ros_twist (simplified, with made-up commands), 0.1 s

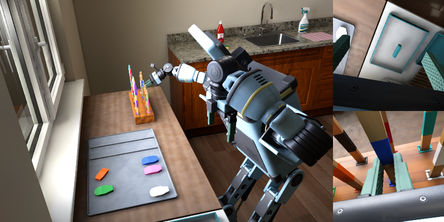R 292 -815 129, 87 -16 -47, -18 -98 0, 17. L 353 238 385, 0 0 -100, 0 100 0, 110. Base. Camera 810 948 903, -32 -83 -47, -92 38 -6

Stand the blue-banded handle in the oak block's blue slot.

right_twist: {linear: {x: -0.001, y: 0.007, z: -0.019}, angular: {x: 0.00, y: 0.00, z: 0.00}}
right_gripper: {position: 0.000}
left_twist: {linear: {x: 0.000, y: 0.000, z: 0.000}, angular: {x: 0.00, y: 0.00, z: 0.00}}
left_gripper: {position: 0.110}
cmd_vel: {linear: {x: 0.000, y: 0.000}, angular: {z: 0.00}}
